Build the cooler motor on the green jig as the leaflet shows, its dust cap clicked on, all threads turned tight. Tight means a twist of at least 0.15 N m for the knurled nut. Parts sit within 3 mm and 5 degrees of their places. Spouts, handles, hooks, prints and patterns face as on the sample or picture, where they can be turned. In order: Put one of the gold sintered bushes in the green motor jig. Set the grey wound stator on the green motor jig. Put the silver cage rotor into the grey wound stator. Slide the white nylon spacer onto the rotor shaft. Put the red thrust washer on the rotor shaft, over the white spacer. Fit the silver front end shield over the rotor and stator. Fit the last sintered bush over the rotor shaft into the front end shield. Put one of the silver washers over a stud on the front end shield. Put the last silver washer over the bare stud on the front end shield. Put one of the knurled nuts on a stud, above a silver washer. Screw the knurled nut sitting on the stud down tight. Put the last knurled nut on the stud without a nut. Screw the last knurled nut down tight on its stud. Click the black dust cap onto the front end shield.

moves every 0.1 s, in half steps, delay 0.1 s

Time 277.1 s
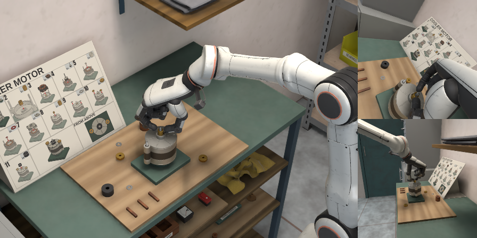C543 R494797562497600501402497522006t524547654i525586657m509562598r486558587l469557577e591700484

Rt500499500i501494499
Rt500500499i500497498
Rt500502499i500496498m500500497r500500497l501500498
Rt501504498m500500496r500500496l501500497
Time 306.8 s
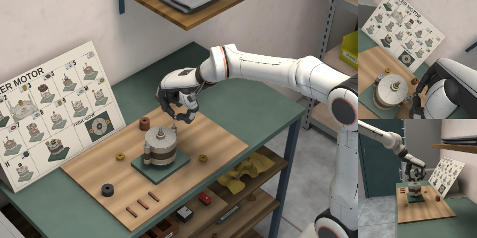C543 R505793572498600501423498563000t524551655i526582657m509562595r486559585l469558577e597698477

R497512498
R494522495
R497524495
R498518499
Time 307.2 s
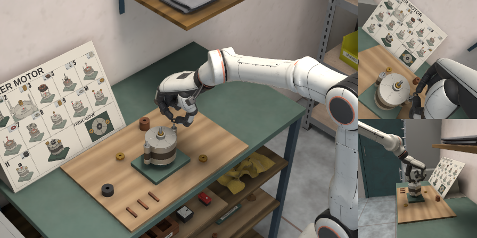C543 R504797572498600501423498563000t524551655i526582657m509562595r486559585l469558577e596698478

R500510500
R500504500
R503502500
R506500499
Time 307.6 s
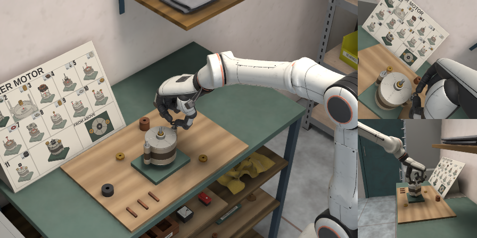C543 R504799572498600501423498563000t524551655i526582657m509562595r486559585l469558577e595698479

R504500498
R502500497
R500500497
hold
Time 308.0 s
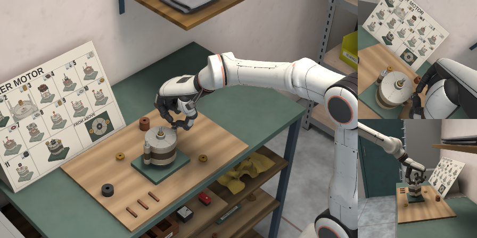C543 R504800571498600501423498563000t524551655i526582657m509562595r486559585l469558577e595698479

hold
R500500500
R500502500
R503502500
hold
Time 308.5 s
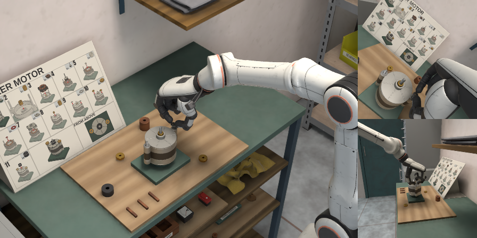C543 R504800572498600501423498563000t524551655i526582657m509562595r486559585l469558577e595698479

hold
hold
R501504498
R501510498
R501512498
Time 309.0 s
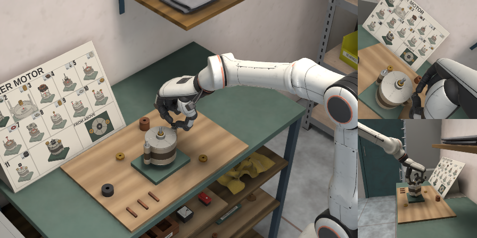C543 R504800571498600501423498563000t524551655i526582657m509562595r486559585l469558577e595698479

R500508500
R501504498
hold
hold
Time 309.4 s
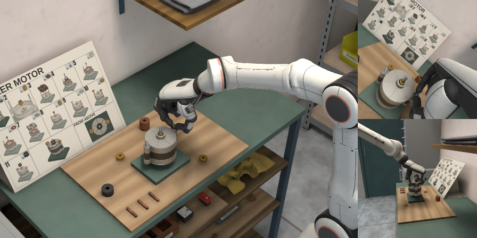C543 R504803571498600501423498563000t524551655i526582657m509562595r486559585l469558577e594698480

hold
Rt500501499i500499499
Rt500499500i500499500
Ri500501500
Rt500498500i500502500
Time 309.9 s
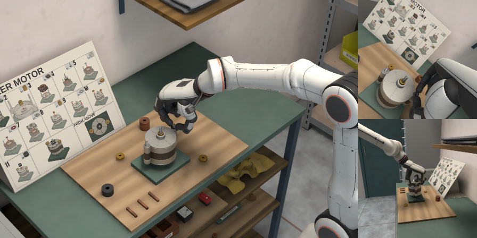C543 R504803571498600501423498563000t524550655i526582657m509562595r486559585l469558577e595698480

Rt500496500i499504500m500500502r500499502l500499502
R502500501t500497500m500500503r500500503
Rm500500503r499501504l500500502
Ri500501500m500500503r500500503l501500502
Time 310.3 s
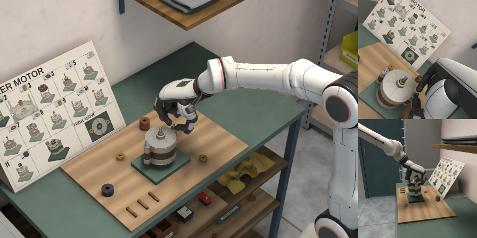C543 R504803571498600501423498563006t524547655i525586657m509562598r486558587l469557579e594698480

R501498498m500500503r500500503l501500502
Rm500500503r500500503l500500502
Rm500500503r500500503l500500502
Rm499500503r500499502l500500502
Rm499500503
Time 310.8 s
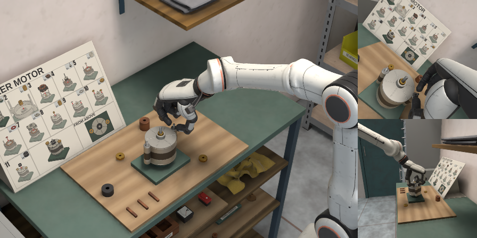C543 R504803571498600501423498563006t524547655i525587657m509562602r486559592l469557582e594698480

R503494500t500495500i499504500m500500503r500499501l501499501
R503484500l501499501
R501472498l501499501
R501460498
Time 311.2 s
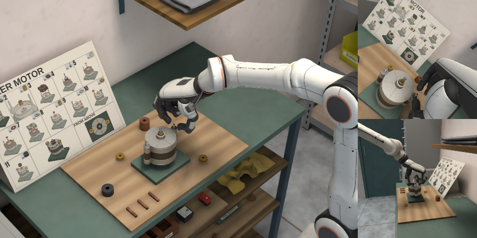C543 R504801571498600501423498563012t524543655i524591657m509562605r486557594l470556584e595698480

R511460499500508500500
R528468494500520500500
R537486489500528500500
R538504487500530500500
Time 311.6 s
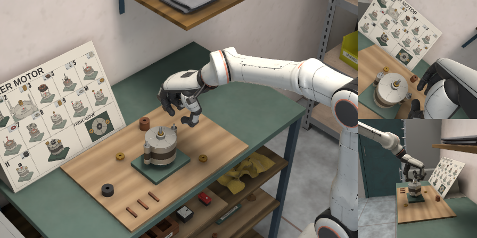C543 R508794571498600502429497571013t524542655i524591657m509562605r486557594l470555584e598697475

R536522490500528500500
R535530492500526497500
R536540490500528497500
R537548489501528498500
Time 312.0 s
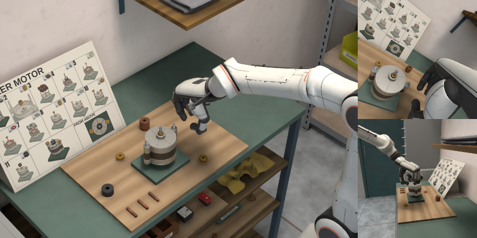C543 R515798569498600501446498584013t524542655i524591657m509562605r486557594l470555584e602697470

R540562488501530498500
R539574490501530498500
R533580490500524500500
R523576493498518499500
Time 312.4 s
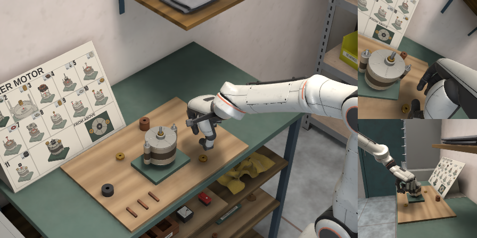C543 R524813567499600502466498594013t524542655i524591657m509562605r486557594l470555584e602697470

R514560496500510497500
R507540495501504498500
R502520497
R501510498
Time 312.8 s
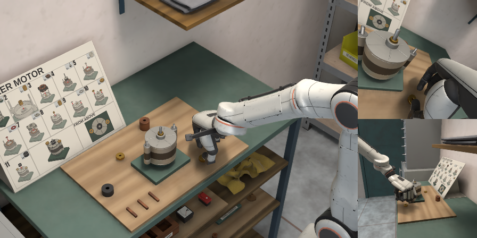C543 R526824566499600502472498596013t524542655i524591657m509562605r486557594l470555584e598697475

R502506501
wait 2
R501498498
hold
R501502498
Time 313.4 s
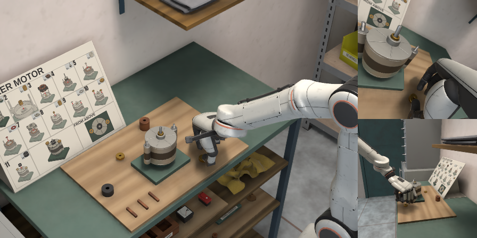C543 R526825566499600502472498596013t524542655i524591657m509562605r486557594l470555584e597697476

R504510498
R504518498
R504520498
R501516498
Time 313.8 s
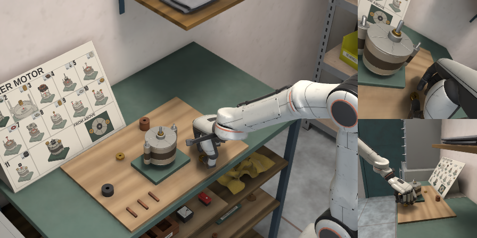C543 R527828566499600502472498596013t524542655i524591657m509562605r486557594l470555584e596698476

R501512498
R503508500
R503504500
hold
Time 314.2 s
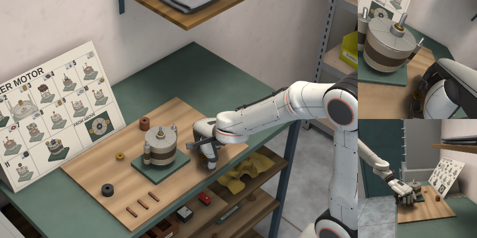C543 R527831566499600502472498596013t524542655i524591657m509562605r486557594l470555584e594698478

hold
Rt500505500i500497500
Rt501507500i501494500
hold
Rt500499499i500499499
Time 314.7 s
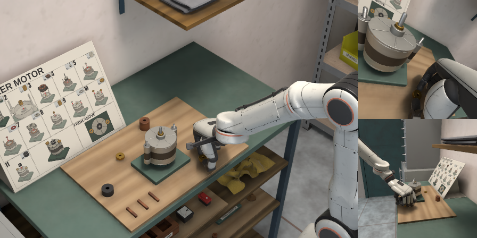C543 R527831565499600502472498596010t524544655i525590657m509562605r486557594l470555584e594698478

Rt500501498i500497497m500500499r500500499l500500499
Rt500504497i501494496m500500496r500500496l500501497
Rt501507497i501493497m500499495l501501496
Rm500500495r500500496l501501496
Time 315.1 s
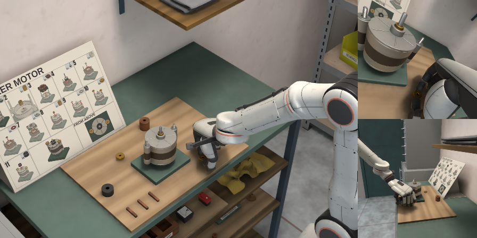C543 R527831565499600502472498596007t524546654i525587656m509562604r486557592l470556583e594698478

Rt501507498m500500495r500500496l501501497
Ri501494498m500500495r500500496l501501497
Rm500500496r500501496l500501497
Rm500500496r500501496l500501497
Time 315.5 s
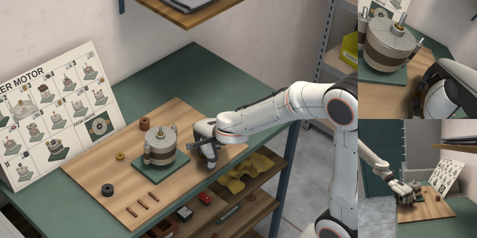C543 R527831565499600502472498596006t525546654i525587656m509561597r486557587l470557578e594698478

R500492500m500500496r499501496l500501497
R500482500i501493497m500500496r499501496l500501497
R500466500
R500452500500498500500m500502498r500502498l500501498
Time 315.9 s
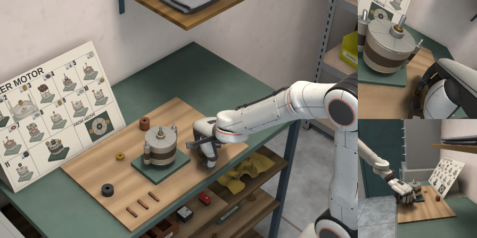C543 R527829566499600502472498596006t525546654i525587656m509561592r486558582l469559574e595698477

R493434502500490500500
R489422504500482500500
R485426506498476499500m500501499r499502499
R481436508498472499500
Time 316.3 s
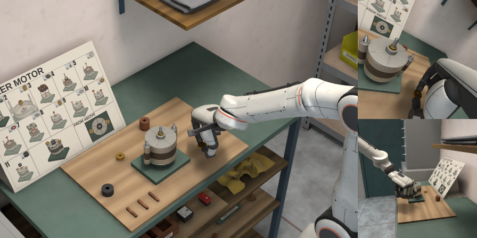C543 R525816566499600502466497594007t525546654i525587656m509563590r486560580l469560572e601697471

R478446508498470499500
R479452507499470502500
R479458507499470502500
R479464507499470502500
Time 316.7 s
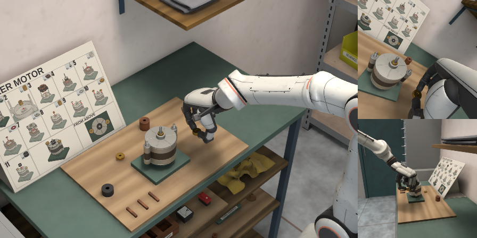C543 R521804567499600502446498584008t525546654i525587656m509564589r485561580l469560572e604697469

R481472508500472500500
R484476508500472500500
R482478506499472502500
R482480506499472502500
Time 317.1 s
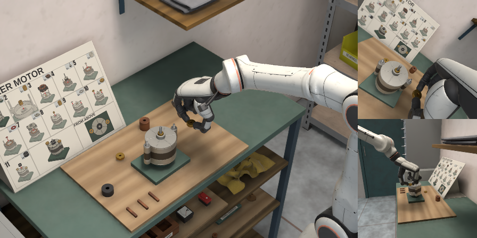C543 R516797569500600502429499570008t525546654i525587656m509564589r485561580l469560572e602697471

R479480507499470502500
R477480507499468502500
R475482509499466502500
R478486508499464502500
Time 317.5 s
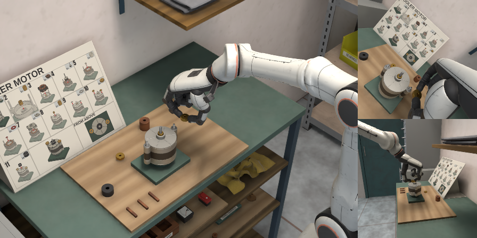C543 R511792570499600501415498552008t525546654i525587656m509564589r485561580l469560572e599697476

R479490507499466502500
R482496506499472502500
R485500506500478500500
R489504504500482500500
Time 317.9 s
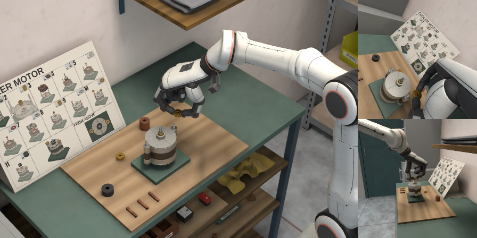C543 R506790572498600501404498529008t525546654i525587656m509564589r485561580l469560572e595699483

R493506502499488502500
R497508500499494502500
R501506498
hold
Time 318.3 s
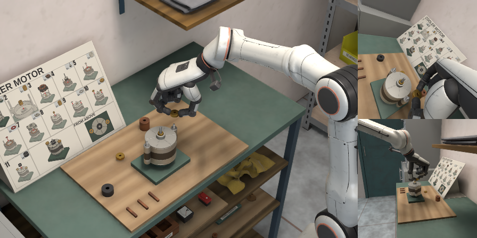C543 R504792573498600500402498519008t525546654i525587656m509564589r485561580l469560572e592700487

hold
hold
R499512494503500502500
R499524492505500504500
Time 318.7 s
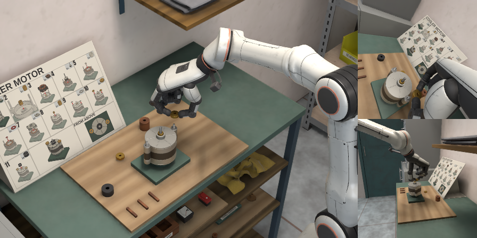C543 R504792572498600500402498519008t525546654i525587656m509564589r485561580l469560572e592700487

R501526493
R501520496
R501512498
hold
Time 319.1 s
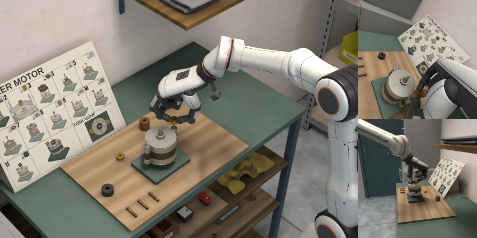C543 R503797572497600502402496519008t525546654i525587656m509564589r485561580l469560572e592700487

R503500500
R503500500
R504500498
hold
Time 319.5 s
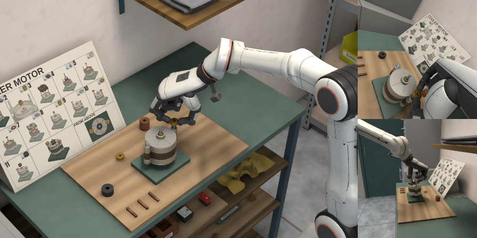C543 R504799572497600502402496519008t525546654i525587656m509564589r485561580l469560572e592700487

R500498497
hold
R500500500
R502500501
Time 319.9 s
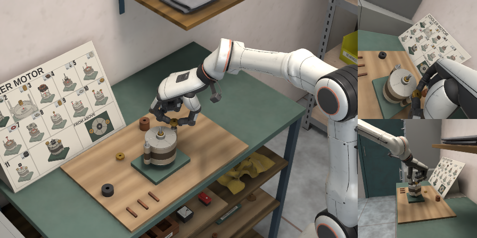C543 R503799571497600502402496519008t525546654i525587656m509564589r485561580l469560572e592700487

R502504501
R501506498
R502506497
R502504497
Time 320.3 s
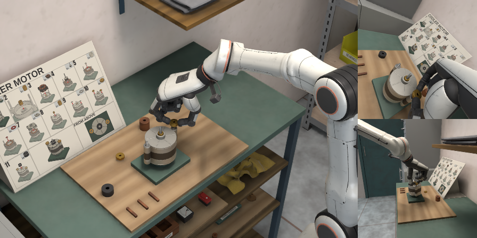C543 R503800572497600502402496519008t525546654i525587656m509564589r485561580l469560572e592700488

R501504498
R501504498
hold
hold
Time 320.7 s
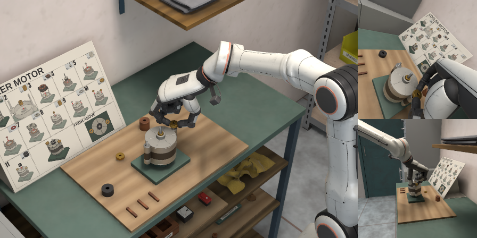C543 R503801572496600502402496519007t525547654i525587656m509564589r485561580l469560572e592700488

R502500497502516501500
R504500498502532501500
R502498497500538500500
R502500497500538500500
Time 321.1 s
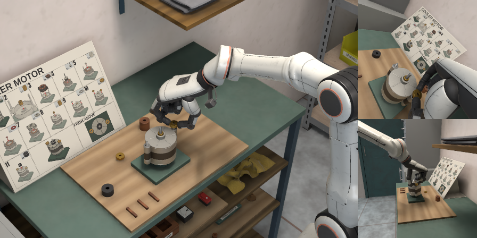C543 R504801572496600503406496534007t524547654i525587656m509564589r485561580l469560572e593699485

R502500497503538500500
R502500497503538500500
R502500497503536500500
R502498497500534500500
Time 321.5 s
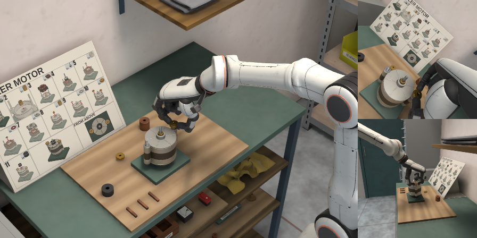C543 R504801571497600503420496559007t524547654i525587656m509564589r485561580l469560572e595698480

R501500498500532500500
R500500497503532500500
R501498496503532500500
R500498497501534498500
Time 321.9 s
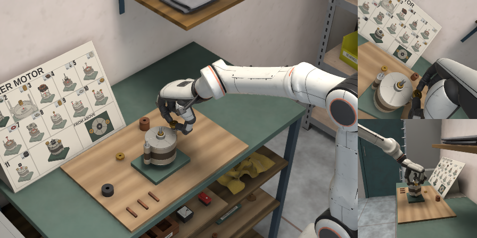C543 R504801571498600504437496577007t524547654i525587656m509564589r485561580l469560572e596698477

R500500497501536498500
R500498497501538498500
R500498497503538500500
R500498497503538500500
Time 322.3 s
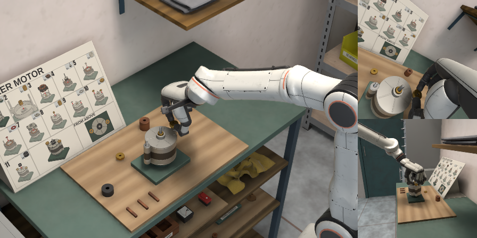C543 R504801571499600504460496592007t524547654i525587656m509564589r485561580l469560572e594698477

R498498499501534498500
R498498499501522498500
hold
hold
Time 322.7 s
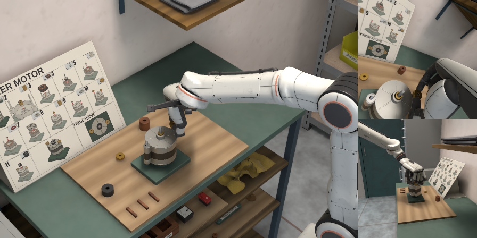C543 R504801571500600505479496598007t524547654i525587656m509564589r485561580l469560572e591698477

Rt501506498
Rt500503499i500497499
Rt500499500i500500501
Ri500501500
Rt500498500i500502499
Ri500502499
Rt501498500
hold
Rm500499503r500499502l500499502
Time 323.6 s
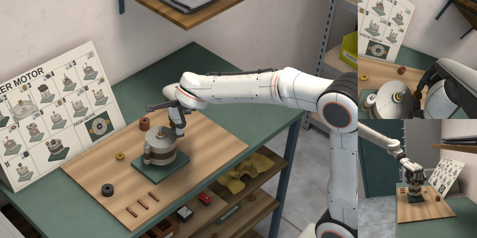C543 R504801570501600505479495598012t524544654i525590656m509564589r485561580l469560572e591698477

Rm500499508r501500505l499500504
Rm500497510r501499506l500498505
Rm500499510r501495506l501497508
Rm500500508r500496506l501498505
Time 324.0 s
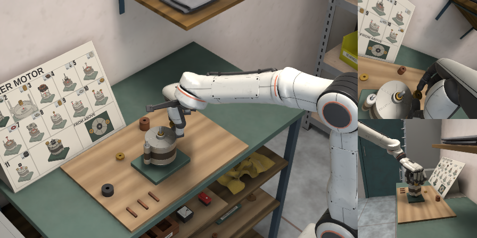C543 R504801570501600505479495598011t524543654i525590656m509561598r486560585l468558577e591698477

Rr499498506
R504504501497490500500m499500503r499501505l501500502
R503512502496478502500r500500503l501500502
R505510504498470503500r500500502
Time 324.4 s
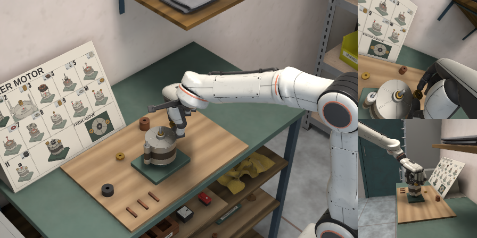C543 R504802571500600504474497596012t524543654i525590656m509562605r486557592l469557582e591698478

R504504501499468502500l501499502
R503498500500466503500
R500498500500466503500
R503498500500468503500
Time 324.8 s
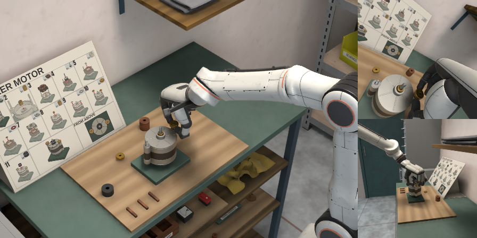C543 R504803571499600503451497587011t524543654i525590656m508561605r486557594l470556584e594698477

R504500501500470503500
R503498500500470503500
R502498501500470503500
R502498501500470503500
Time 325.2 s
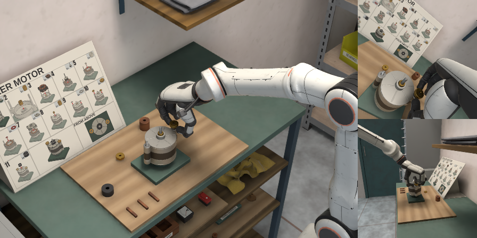C543 R504803571497600503432496573012t524543654i525590656m508561605r486557594l470556584e595698478

R501500498500470503500
R498500496500472503500
R493498487
R492498481500496500500
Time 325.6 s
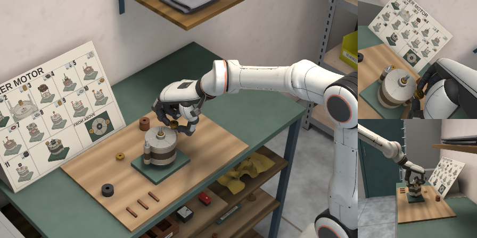C543 R503803571495600504418494557012t524543654i525590656m508561605r486557594l470556584e595698480

R508498486t500500501
R524500501
R525498520
R516500528
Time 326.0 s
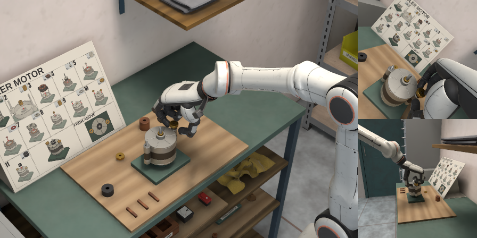C543 R505803570495600504418494557014t524543655i524595657m508561605r486557594l470556584e596698478

R500500526i500495499
R483500515
R475498496i500499500
R479498478
